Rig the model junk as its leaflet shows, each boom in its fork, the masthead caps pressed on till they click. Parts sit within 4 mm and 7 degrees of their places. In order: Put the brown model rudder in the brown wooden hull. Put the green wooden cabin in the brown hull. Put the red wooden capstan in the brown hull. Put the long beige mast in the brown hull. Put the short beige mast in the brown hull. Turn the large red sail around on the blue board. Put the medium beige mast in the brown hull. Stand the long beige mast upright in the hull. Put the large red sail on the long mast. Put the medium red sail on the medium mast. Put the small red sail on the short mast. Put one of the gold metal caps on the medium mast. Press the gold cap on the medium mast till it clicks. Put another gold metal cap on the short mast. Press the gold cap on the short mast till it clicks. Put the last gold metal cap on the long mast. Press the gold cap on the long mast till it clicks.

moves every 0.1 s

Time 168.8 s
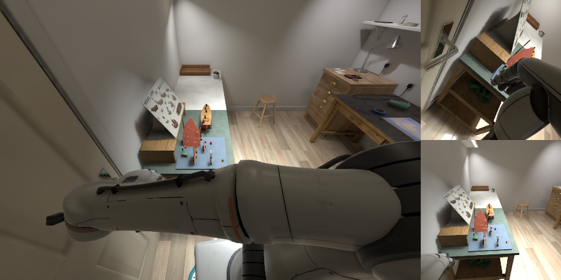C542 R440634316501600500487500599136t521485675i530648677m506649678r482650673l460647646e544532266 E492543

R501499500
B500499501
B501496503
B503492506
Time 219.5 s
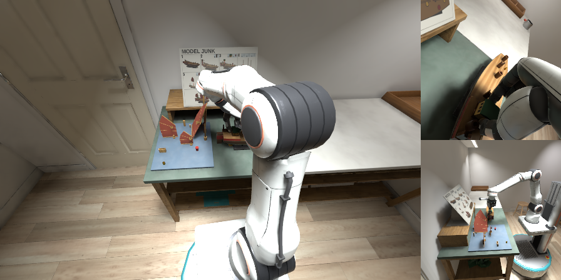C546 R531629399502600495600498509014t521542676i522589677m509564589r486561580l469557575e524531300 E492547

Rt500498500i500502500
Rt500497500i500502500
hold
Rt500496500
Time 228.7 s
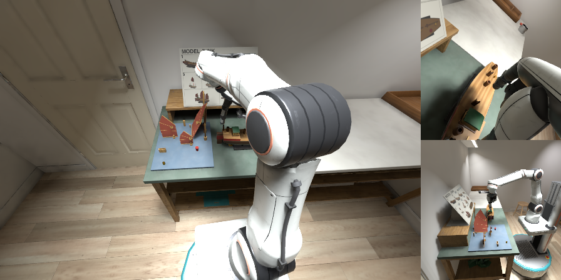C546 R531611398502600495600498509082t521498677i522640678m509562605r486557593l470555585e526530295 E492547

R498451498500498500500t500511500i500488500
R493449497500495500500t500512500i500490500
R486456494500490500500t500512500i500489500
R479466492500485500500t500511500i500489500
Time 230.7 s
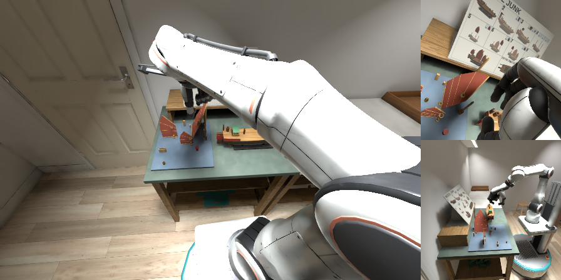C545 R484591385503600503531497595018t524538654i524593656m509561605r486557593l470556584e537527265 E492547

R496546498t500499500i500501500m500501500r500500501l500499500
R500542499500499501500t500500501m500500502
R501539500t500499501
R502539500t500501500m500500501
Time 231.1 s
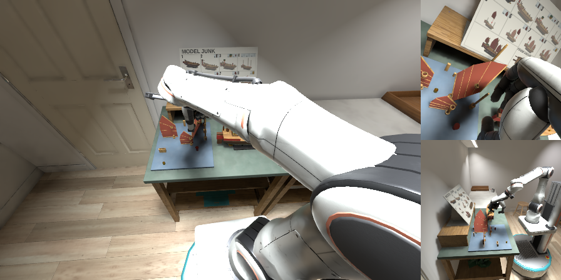C545 R482610384502600502528497596018t524539655i524594656m509562606r486557594l469555584e536526267 E492547

R502538500
R501539500
R501538500
R501538500
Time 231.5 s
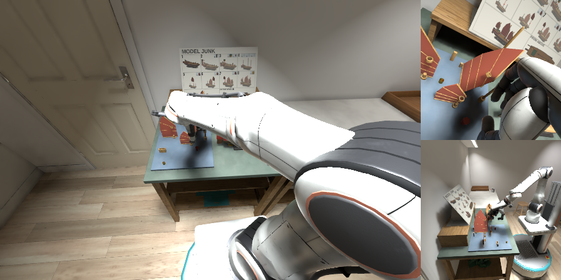C545 R483627384502600502528497596017t524539654i524594656m509562606r486557594l469555584e533526271 E492547

R501538500
R501537500
R501529500
R501520500
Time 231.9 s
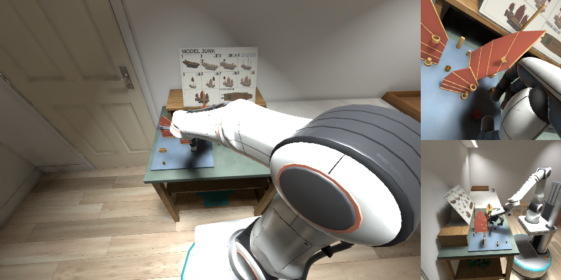C546 R483643384502600502528497596017t524539654i524594656m509562606r486557594l469555584e529526277 E492547

R501510499
hold
hold
hold
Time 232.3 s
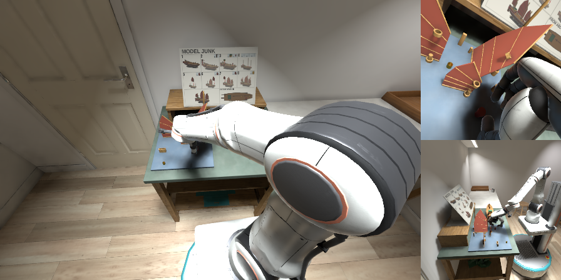C545 R483646384502600503528497596017t524539654i524594656m509562606r486557594l469555584e528527278 E492547

R501499500
hold
R501499501
R501499501
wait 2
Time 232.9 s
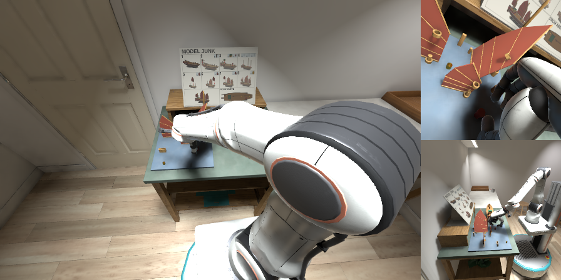C546 R483645385502600503528497596017t524539654i524594656m509562606r486557594l469555584e528527278 E492547

R497504499501500500500
R494510498
R495514498
R498515500500500501500
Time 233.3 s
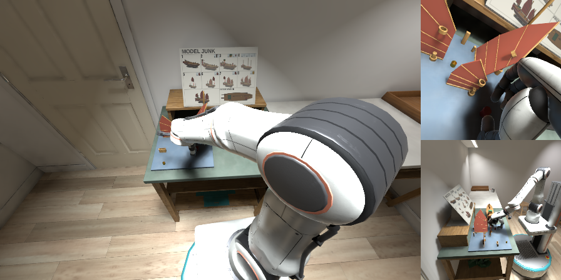C545 R481649384502600503528496596017t524539654i524594656m509562606r486557594l469555584e526527280 E492547

R500513500
R501509500
R501504499
hold
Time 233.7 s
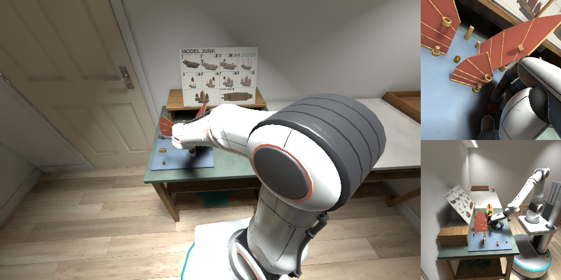C546 R481654384501600503528497596017t524539654i524594656m509562606r486557594l469555584e524527283 E492547

hold
hold
Rt500505500i500495500
hold
hold
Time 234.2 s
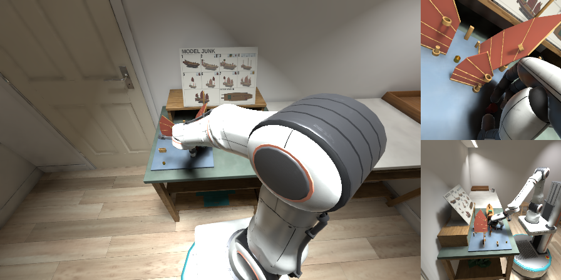C546 R481654384501600503528497596012t524543654i525591656m509562605r486557594l469555584e524527283 E492547

Rt500502500i500495500
Ri501495500
Rt500501500i501495500
Rt500503500i501495500
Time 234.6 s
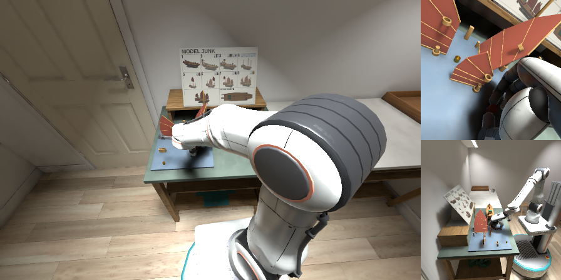C546 R481654384501600503528497596007t524545654i525586656m509562605r486557594l469555584e524527283 E492547

Rt500503500i500495500
Rt500504500i500495500
Rt500499500i500499500
Rt500502499i500498498m500500498r500500498l501501499
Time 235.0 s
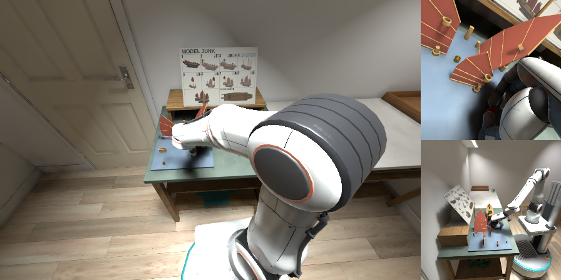C546 R481654384501600503528497596003t524547655i525582657m509562605r486557594l469555584e524527283 E492547

Rt501504498i501496497m500499495r500500496l501501496
Rt501506497i501495497r500500496
Rt501506498i501494498m500500495r500500496l501501496
Rm500500495r500500496l501501496
